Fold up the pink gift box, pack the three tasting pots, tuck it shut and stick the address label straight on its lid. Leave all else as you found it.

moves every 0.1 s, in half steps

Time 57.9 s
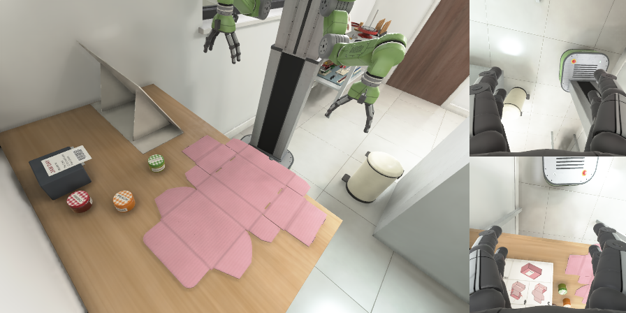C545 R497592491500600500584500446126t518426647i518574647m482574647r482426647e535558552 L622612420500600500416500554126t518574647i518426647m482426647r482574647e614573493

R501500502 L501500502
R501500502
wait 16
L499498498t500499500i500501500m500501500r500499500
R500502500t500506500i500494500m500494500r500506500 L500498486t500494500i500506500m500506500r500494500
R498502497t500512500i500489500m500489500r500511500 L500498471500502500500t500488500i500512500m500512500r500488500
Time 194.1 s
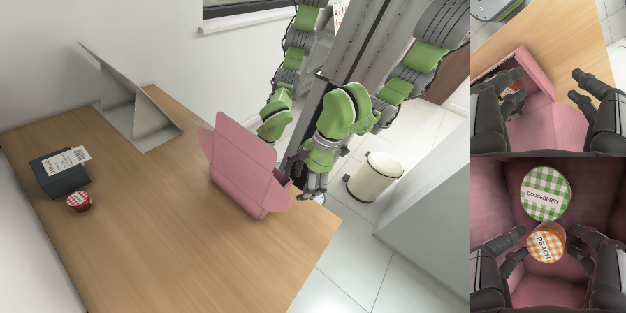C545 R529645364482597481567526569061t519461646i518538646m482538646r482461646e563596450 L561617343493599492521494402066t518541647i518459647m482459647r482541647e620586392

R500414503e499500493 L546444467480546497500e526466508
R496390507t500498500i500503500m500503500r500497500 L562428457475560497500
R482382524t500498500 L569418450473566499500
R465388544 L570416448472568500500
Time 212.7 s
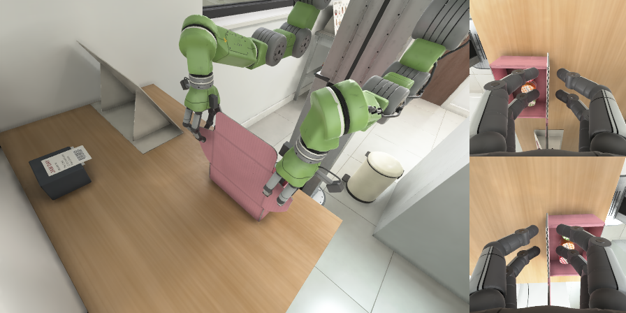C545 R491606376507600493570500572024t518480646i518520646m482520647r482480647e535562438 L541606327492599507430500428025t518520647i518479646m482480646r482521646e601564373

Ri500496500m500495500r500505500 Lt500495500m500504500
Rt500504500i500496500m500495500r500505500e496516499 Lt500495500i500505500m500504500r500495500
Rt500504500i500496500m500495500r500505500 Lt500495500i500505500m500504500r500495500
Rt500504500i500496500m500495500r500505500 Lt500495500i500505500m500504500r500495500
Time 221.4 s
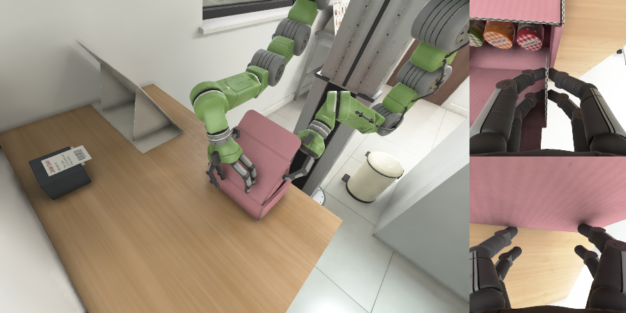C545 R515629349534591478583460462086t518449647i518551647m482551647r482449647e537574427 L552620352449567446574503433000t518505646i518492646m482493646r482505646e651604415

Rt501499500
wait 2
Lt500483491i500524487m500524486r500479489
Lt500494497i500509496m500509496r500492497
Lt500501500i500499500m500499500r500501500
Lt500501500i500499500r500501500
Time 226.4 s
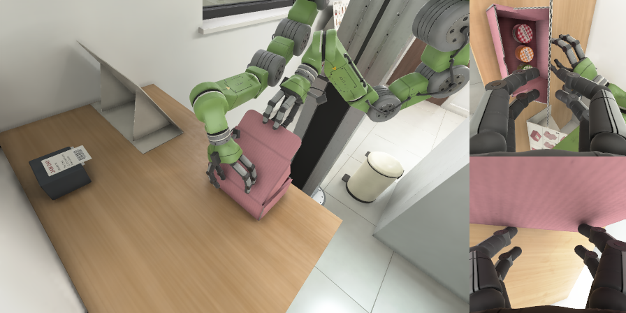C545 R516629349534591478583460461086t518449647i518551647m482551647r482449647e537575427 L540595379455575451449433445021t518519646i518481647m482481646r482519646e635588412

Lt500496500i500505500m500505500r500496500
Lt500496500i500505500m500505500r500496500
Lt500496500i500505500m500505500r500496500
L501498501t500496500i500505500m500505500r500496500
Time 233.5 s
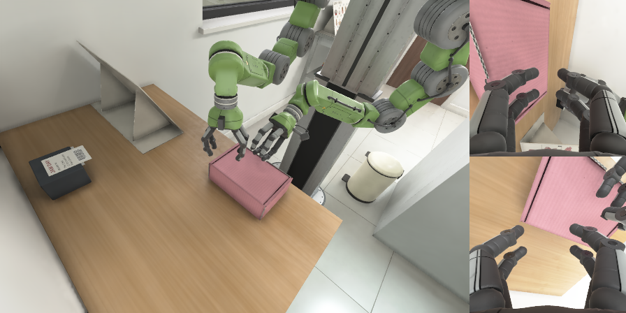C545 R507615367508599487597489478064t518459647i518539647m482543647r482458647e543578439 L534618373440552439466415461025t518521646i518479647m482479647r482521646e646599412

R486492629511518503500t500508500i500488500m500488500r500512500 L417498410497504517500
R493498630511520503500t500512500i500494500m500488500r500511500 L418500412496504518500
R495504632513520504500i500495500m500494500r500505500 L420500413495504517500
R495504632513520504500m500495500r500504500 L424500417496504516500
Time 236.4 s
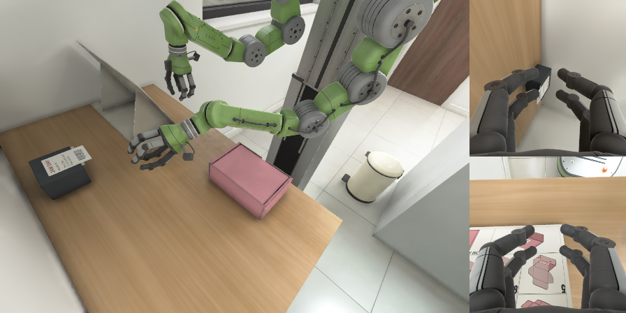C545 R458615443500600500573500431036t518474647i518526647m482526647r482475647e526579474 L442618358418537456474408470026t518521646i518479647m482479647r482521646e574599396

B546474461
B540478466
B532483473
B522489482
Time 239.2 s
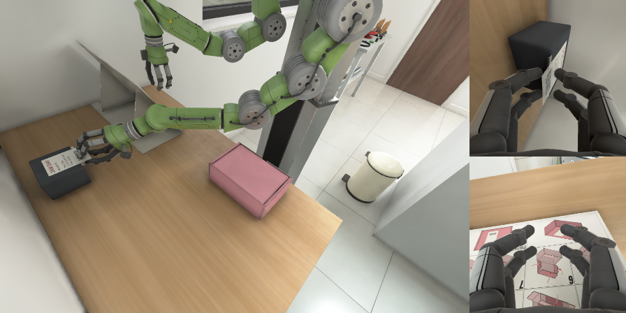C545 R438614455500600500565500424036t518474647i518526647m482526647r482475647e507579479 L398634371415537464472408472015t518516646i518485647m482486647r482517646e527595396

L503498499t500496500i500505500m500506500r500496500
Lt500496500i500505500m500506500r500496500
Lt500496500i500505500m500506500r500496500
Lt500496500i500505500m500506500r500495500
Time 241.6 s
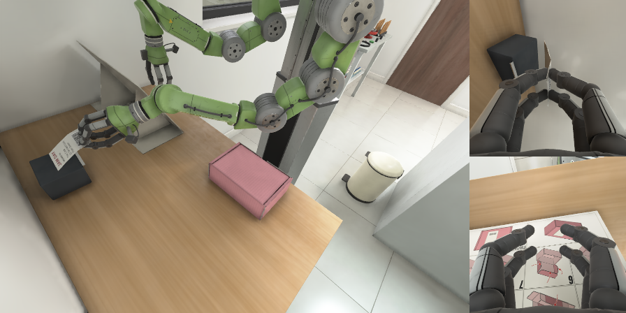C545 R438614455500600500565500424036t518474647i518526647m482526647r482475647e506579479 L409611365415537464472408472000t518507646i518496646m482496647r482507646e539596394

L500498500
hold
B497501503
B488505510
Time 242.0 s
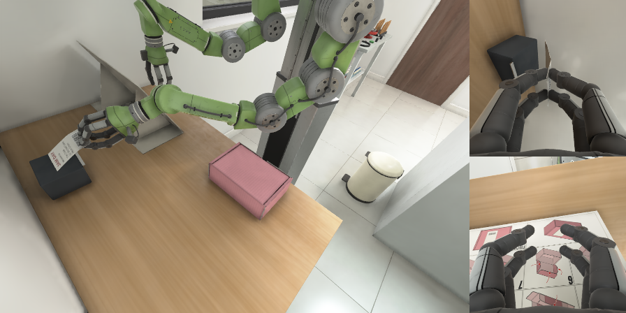C545 R439615454500600500566500425036t518474647i518526647m482526647r482475647e507579478 L410612364415537463472408472000t518507646i518496646m482496647r482507646e540596394

B476509521
L512494499501500503500 B464514531
B454517540
B446520546
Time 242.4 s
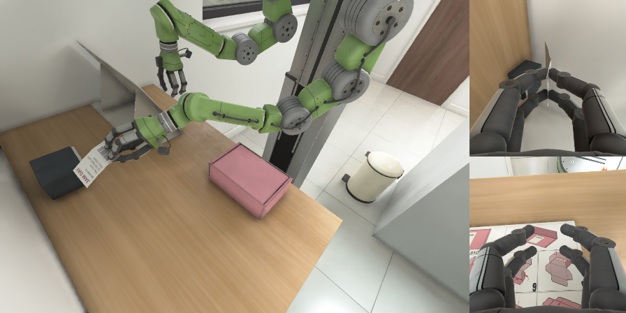C545 R456614444500600500573500431036t518474647i518526647m482526647r482475647e520579476 L437611352419537455475408469000t518507646i518496646m482496647r482507646e560596395

L506496501 B441521551
Li500521487r500483491 B439521553
B441520552
B445519548
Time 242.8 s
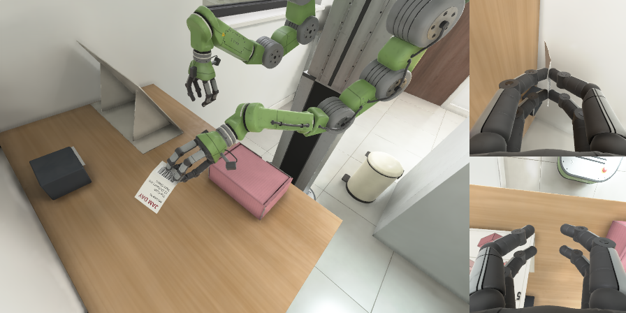C545 R486614433499600500582501443036t518474647i518526647m482526647r482475647e542579474 L480611339426537443481408466000t518507646i518496646m482496646r482507646e594596400

B453517541
B462514534
B473510524
B485506513
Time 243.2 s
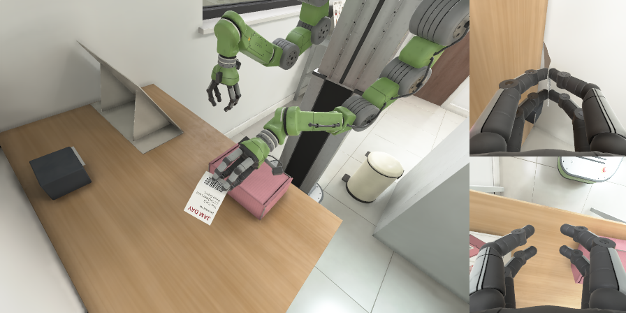C545 R504614429499600500587501451036t518474647i518526647m482526647r482475647e557579474 L507611334432536437484408464000t518507646i518496646m482496646r482507646e617596406

hold
hold
hold
hold
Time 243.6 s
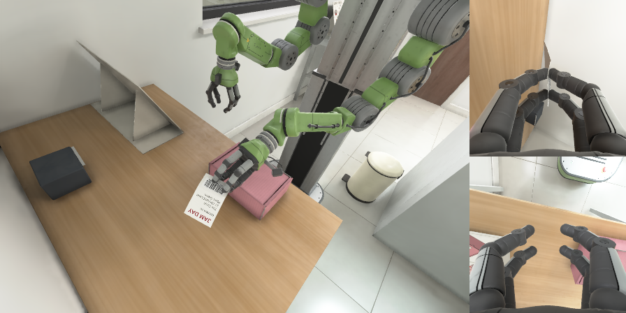C545 R502615428500600500587500451036t518474647i518526647m482526647r482475647e558579474 L505612334432537437483408464000t518507646i518496646m482496646r482507646e618596406

hold
hold
hold
hold
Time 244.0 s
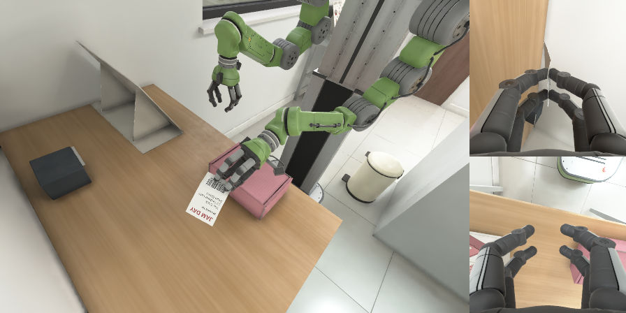C545 R503614429499600500587501451036t518474647i518526647m482526647r482475647e559579475 L507611334432537437484408464000t518507646i518496646m482496646r482507646e619596407

hold
hold
R498494480500502500500 L516498520500504500500
R493486455500506500500e475482471 L534496545500510500500e520508509
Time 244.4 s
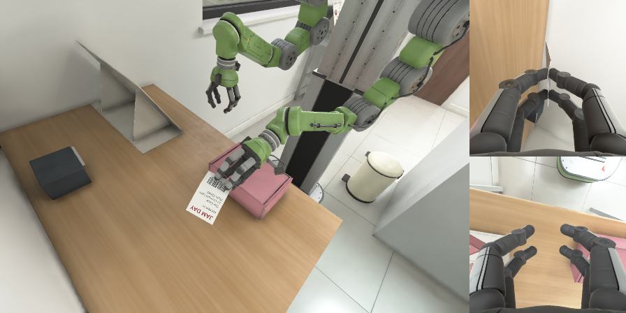C545 R502614426500600500587500450036t518474647i518526647m482526647r482475647e558579474 L508611337431537438482408465000t518507646i518496646m482496646r482507646e620596407

R484478422500508500500e459468451 L550500568500516500500e528510515
R479474396500512500500 L560498581499522501500
R479474379499514501500e448452422 L568502590499524501500e556512524
R484474375499512501500e454452417 L567500591499524501500
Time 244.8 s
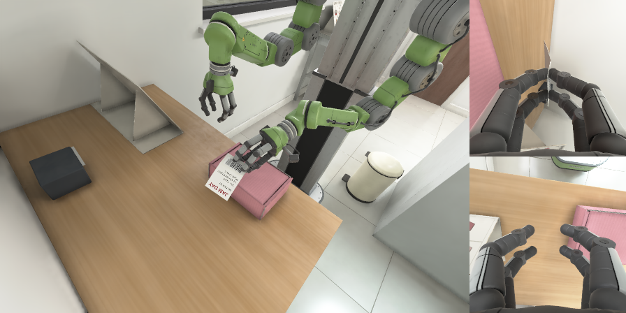C545 R498609404500600501582501443036t518474647i518526647m482526647r482475647e548571460 L520611354423538449477408468000t518507646i518496646m482496646r482507646e636600415

R497478374496512501500e460466414 L565504592499522501500
R511482374496512501500 L565510590499520501500
R528488375497510500500 L555514572501514501500
R539492378499508501500 L541516549501508501500
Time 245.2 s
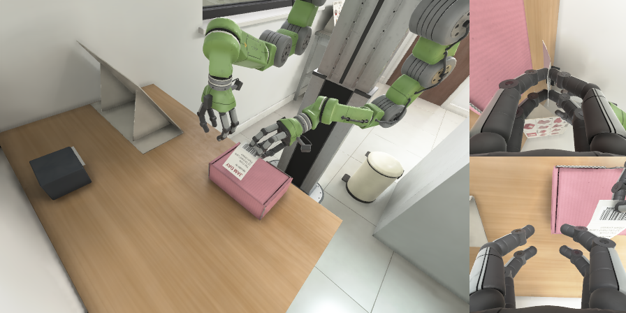C545 R501606377501600501578500437036t518474647i518526647m482526647r482475647e541564441 L532613371417537458474408471000t518507646i518496646m482496646r482507646e655600422

R547498381497508503500 L522512526i500522486m500520489r500483492
R548500388496508501500 L507504510
R541500412497506500500 L500500503
R529498440497504500500 Li500521487
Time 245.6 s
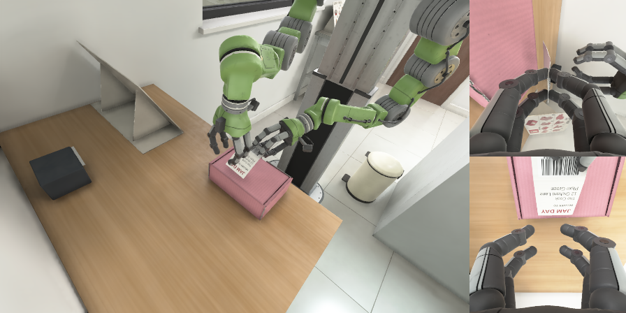C545 R510607356500600502574501433036t518474647i518526647m482526647r482475647e542559425 L534615373417537459474408471000t518507646i518496646m482496646r482507646e659600423

R515498472
hold
hold
R500500503
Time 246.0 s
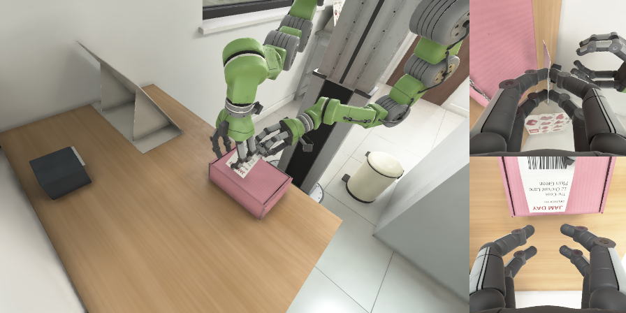C545 R511606353500600500574500433036t518474647i518526647m482526647r482475647e542559422 L534615373417537459474408471000t518507646i518496646m482496646r482507646e659600423

hold
hold
hold
hold
hold
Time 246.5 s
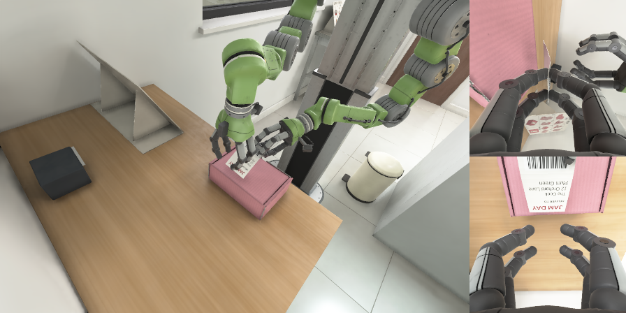C545 R511607353500600500574500433036t518474647i518526647m482526647r482475647e542559422 L534615373417537459474408471000t518507646i518496646m482496646r482507646e659600423

R498498504 L500500503
hold
hold
hold
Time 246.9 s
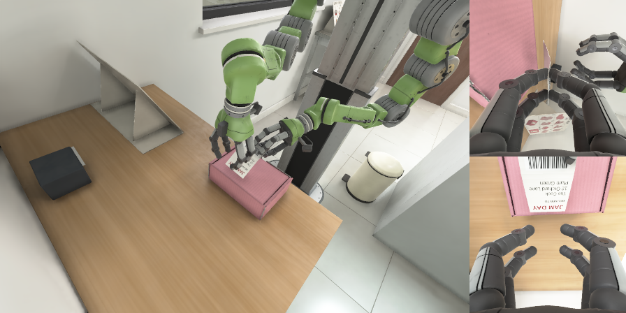C545 R510607353500600500574500433036t518474647i518526647m482526647r482475647e542559422 L533615373417537459474408471000t518507646i518496646m482496646r482507646e658600423

L503504500e497514500
L506510500
L506516500
L503520500
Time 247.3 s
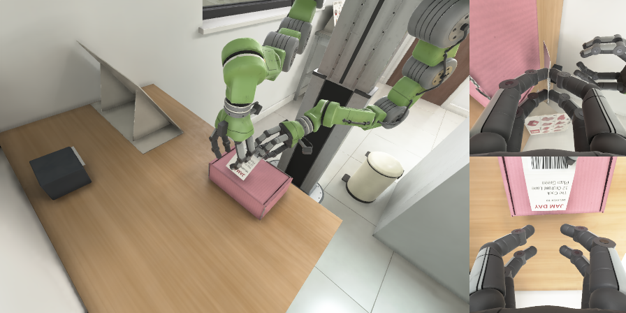C545 R510606353500600500574500433036t518474647i518526647m482526647r482475647e542559422 L534618373417537459474408471000t518507646i518496646m482496646r482507646e659602424

L504526504
L505524509
L507524510
L507524510
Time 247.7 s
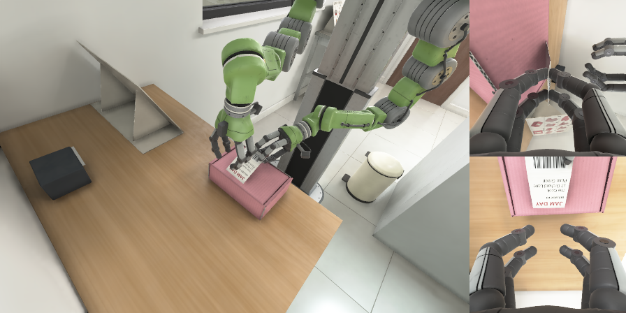C545 R510607353500600500574500433036t518474647i518526647m482526647r482475647e542559422 L535622374417537459474408471000t518507646i518496646m482496646r482507646e660602424

L505520509
L505518506
L504514504
L504510504
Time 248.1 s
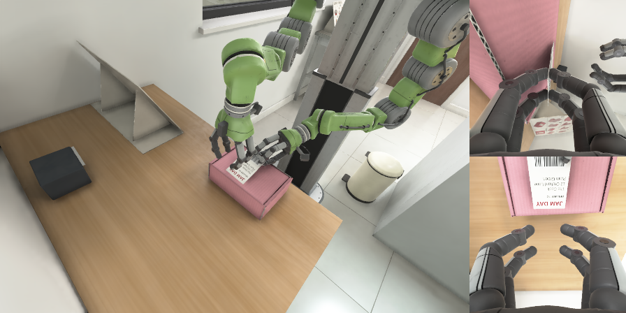C545 R510607353500600500574500433036t518474647i518526647m482526647r482475647e542559422 L536627375417537459474408471000t518507646i518496646m482496646r482507646e662602424

L501506504
L501504504
Lt500489495m500519490r500484493
hold
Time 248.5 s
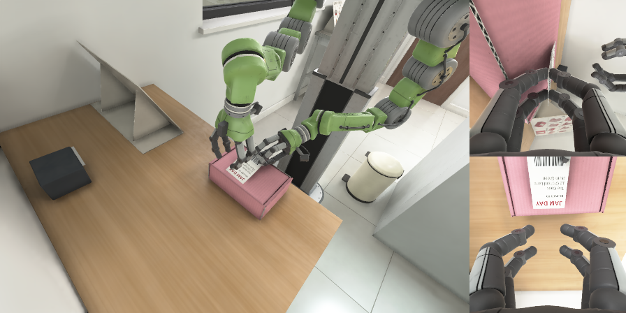C545 R511607353500600500574500433036t518474647i518526647m482526647r482475647e542559422 L536627375417537459474408471000t518507646i518496646m482496646r482507646e662602424

hold
R512510513
R525524523
R537544536
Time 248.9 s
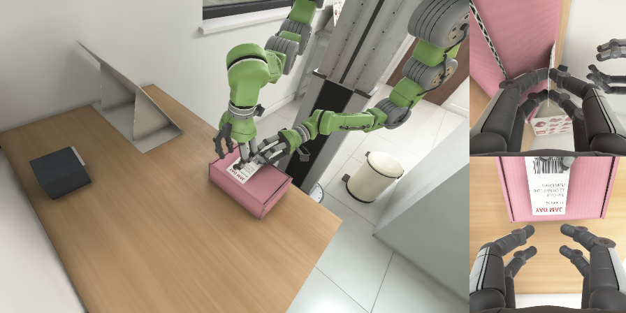C545 R514610356500600500574500433036t518474647i518526647m482526647r482475647e544563425 L536627375417537459474408471000t518507646i518496646m482496647r482507646e662602424

R544558544
R539564538
R525560526
R512552513 L500502500500498500500
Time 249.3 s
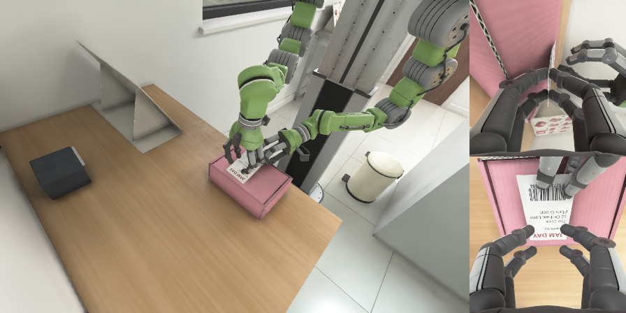C545 R521623363500600500574500433036t518474647i518526647m482526647r482475647e549575433 L536627375417537459474408471000t518507646i518496646m482496647r482507646e662602424

R505546506
R503536503
R503528503
R501522501
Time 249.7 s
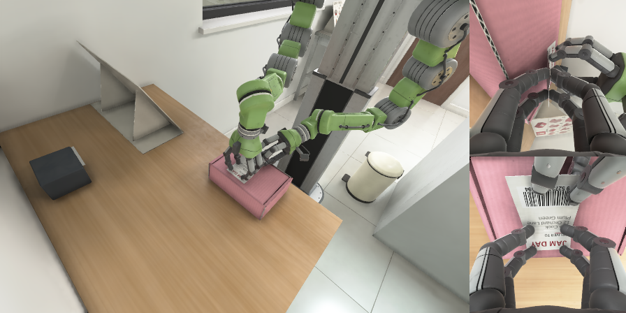C545 R521630363500600500574500433035t518474647i518525646m482526647r482475647e550579434 L536627375417537458473408471000t518507646i518496646m482496646r482508646e662602424

R500520503
R501520504
R501520504
R501520504
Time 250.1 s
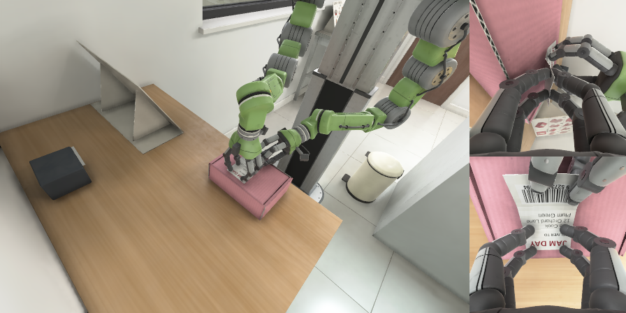C545 R521631363500600500574500433034t518475646i518525646m482526647r482475647e550579433 L536628375417538459473408471000t518508646i518497646m482497646r482508647e661602424

Ri500502501 Lt500487493i500521487m500518491r500483491
hold
Rt500499501i500502502
Ri500503502r500499500 Lt500490495i500516491m500514493r500487494
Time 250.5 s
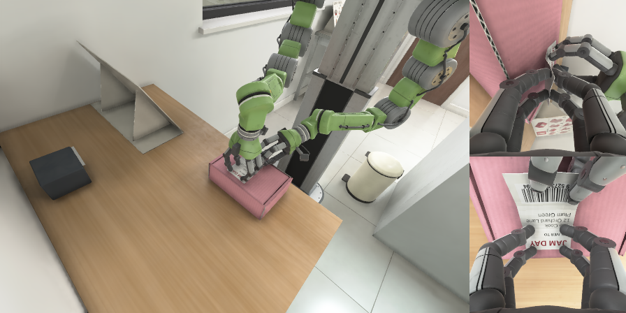C545 R521631363500600500574500433034t518475646i518525646m482526647r482474647e550579433 L536628375417538459473408471000t518508646i518497646m482496647r482508647e661603424

L500498500t500497499i500506497m500505498r500495498
L500496500t500501500i500499500m500499500r500501500
Rt500499501 L500492500t500501500i500498500m500499500r500501500
Ri500504502r500499500 L501488501t500499500i500500499m500501500r500499500
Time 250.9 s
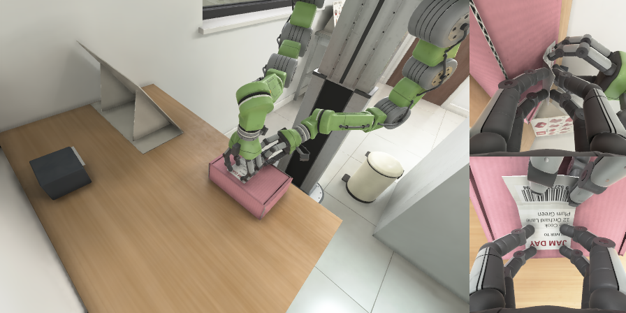C545 R521631363500600500574500433035t519474647i518525646m482526647r482474646e550579433 L536627375417538459473408470000t518510647i518493647m482494647r482510647e661603424

L504486504t500500499i500501499m500501499r500500499
Ri500504502 L507486507t500502500i500501499m500500499r500502500
Rt500499500m500501500 L511486514t500508500i500494497m500490498r500508499
L518486522t500503500i500500496m500493499r500503499
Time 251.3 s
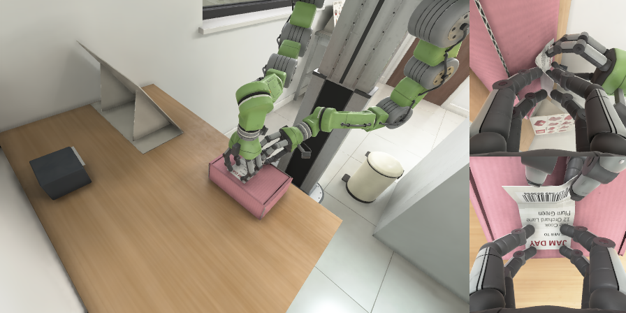C545 R521631363501600500574499433036t519474647i518526647m482525646r482474646e550579433 L537625377417537459474408470015t518514646i518483649m482490646r482514646e663602424

L529488531t500506500i500498496m500490500r500506500
L536488535t500510500i500494496m500489501r500509500
Ri500502501 L528492526t500512500i500492496m500490500
Lt500507500i500494499m500493500r500506500
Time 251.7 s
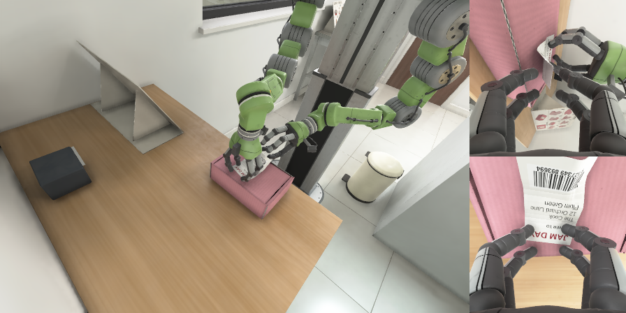C545 R521631363500600499574499433038t519474646i518527647m482526646r482475646e550579434 L543624382417537458474408471032t518525647i518477644m482478646r482522646e670600424

Rm500502501r500497501 Lt500501500i500497502m500497500
Ri500501501 Lt500498500i500500502
Rt500501500r500497502
Rr500496502
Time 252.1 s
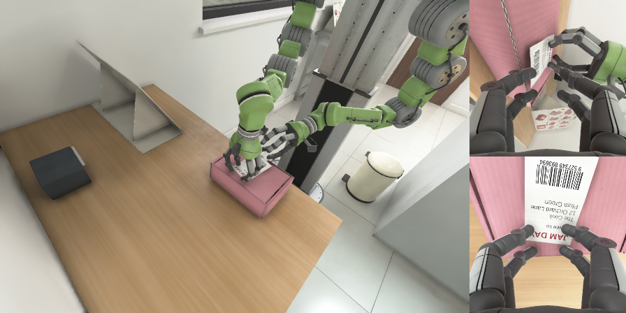C545 R521631363500600499574499433038t519474646i518527647m482526646r482475646e550579434 L543624382417537458474408471032t518524646i518476646m482477646r482523646e670600424

L497500500
Ri500500501 L496500498
Rr500495502
hold
Ri500499501
Rr500494502
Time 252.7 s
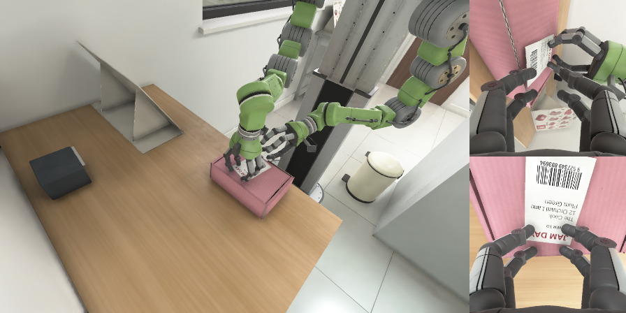C545 R521631363500600499574499433037t519475646i518527647m482526646r482475646e550579434 L543624382417537458474408471031t518524646i518476646m482477646r482523646e670600424

R498516507500498503500
R498514507494498508500
R500512508490500512500i500499501m500502501r500494502
R500510508488502514500t500499500i500498501m500499500
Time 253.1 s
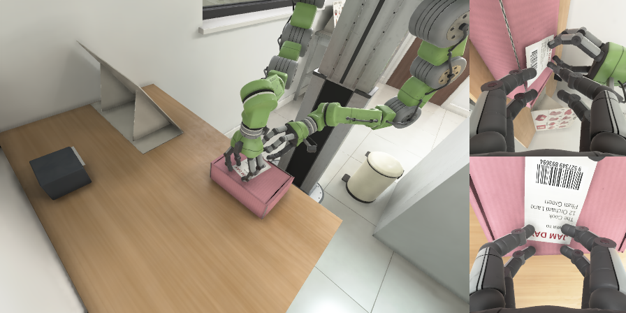C545 R521631363496600494574499433036t519475646i518527647m482527647r482471648e552582437 L543624382417537458474408471031t518524646i518476646m482477646r482523646e670600424

R498510507491498511500r500501500
R496510504496494507500r500503498
R494512503500490503500r500504498
R493512501501490501500i500497500
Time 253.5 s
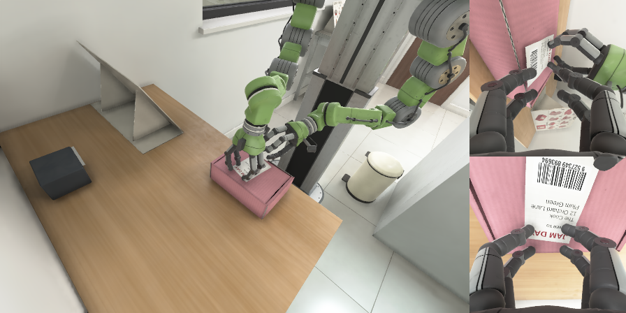C545 R521630363492599488576499435037t519474646i518527647m482526647r482472647e553585440 L543624382417537458474408471031t518524646i518476646m482477646r482523646e670600424

R492512500503490503500r500501500
R492512500501490504500
R492512500500490503500t499499501i500496500
R492512500500490503500
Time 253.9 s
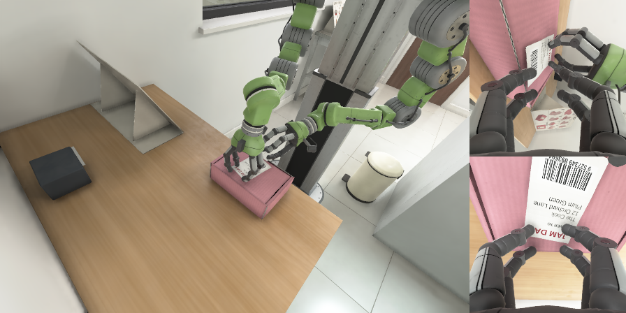C545 R521630362493599488581499442037t519475646i518528647m482526647r482474647e553584439 L543624382417537458474408471031t518524646i518476646m482477646r482523646e670600424

R492512500500490503500i500496500
R492512500500490503500i500495500
R493512501501492501500t500497501
hold
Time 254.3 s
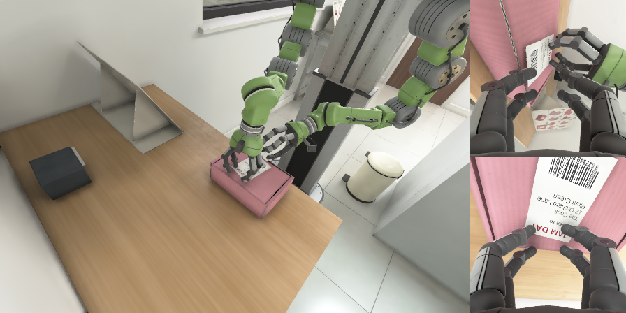C545 R520630362493599488585499447035t518476646i518527647m482526647r482474647e552583439 L543624382417537458474408471031t518524646i518476646m482477646r482523646e670600424

Rt500496501
hold
hold
R496494504t500504501i500493500m500493500r500506500
R493478507499500499500t500509501i500489500m500489500r500511500
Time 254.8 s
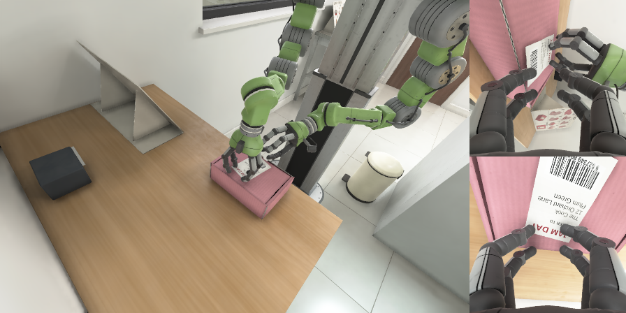C545 R520630362493599488585499447034t518475646i518526647m482526647r482474647e552583439 L543624382417537458474408471031t518524646i518476646m482477646r482523646e670600424

R481466518493504487500t500514496i500482494m500480493r500519494
R469464534492510474500t500527487i500464481m500463480r500537481 L506496503
R460474548490514463500t500501500i500501501m500500501r500500501 L518486505
R458488551488516459500t500500501i500501502m500499501r500501501 L531476504503498500500t500503500i500497500m500496500r500504500
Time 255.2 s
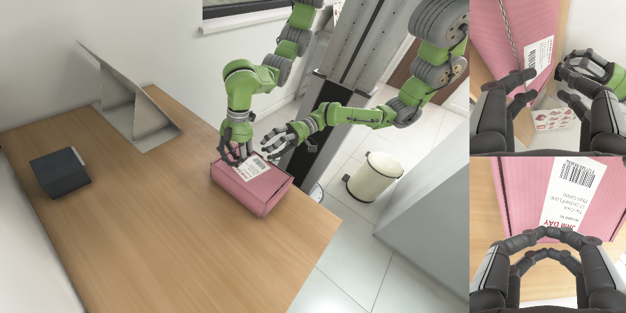C545 R514624367509598483580483443000t518492643i518504641m482506641r482494642e546582442 L544623382417537458474408471031t518524646i518476646m482477646r482523646e671600424

R465510541490512466500t500510496i500487494m500485493r500515493 L537470501514486498500t500507500i500493500m500492500r500508500
R477526528495508477500t500496502i500507503m500507503r500494503 L536470494528472495500
R491532514497504489500 L519478488540460495500
R497526503t500493503 L502488484547452494500
